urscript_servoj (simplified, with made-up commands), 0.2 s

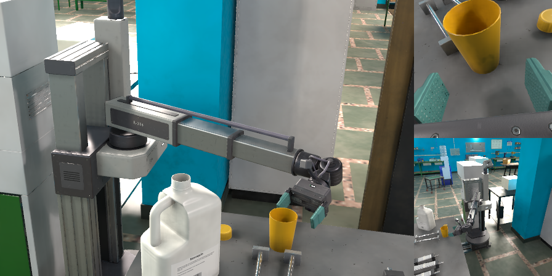R joints 22 192 192 -70 -96 -87, 695 -442 61, -45 -82 -35, -88 48 0, 94. Torso joints 535. Base. Camera 684 -1627 773, -18 90 -39, 98 21 2
servoj([0.3806, 0.192, 0.192, -1.2141, -1.6813, -1.5261])
rq_move(0)
set_torso([0.535])
set_base([0.000, 0.000, 0.0000])

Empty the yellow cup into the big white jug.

servoj([0.4267, 0.191, 0.191, -1.2089, -1.6317, -1.5503])
